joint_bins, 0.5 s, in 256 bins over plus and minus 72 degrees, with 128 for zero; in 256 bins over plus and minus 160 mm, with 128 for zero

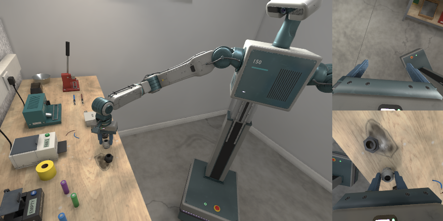R joints 10 57 76 56 -92 148, 478 -675 34, 0 0 -100, 34 -94 1, 38. L joints -9 109 134 -90 57 18, 420 389 265, 25 -8 -96, -50 -86 -6, 110. Torso joints 834. Camera 989 -266 644, -82 -20 -53, -31 94 12

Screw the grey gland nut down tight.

128 129 129 128 127 129 124 130 125 128 127 131 128 255 128
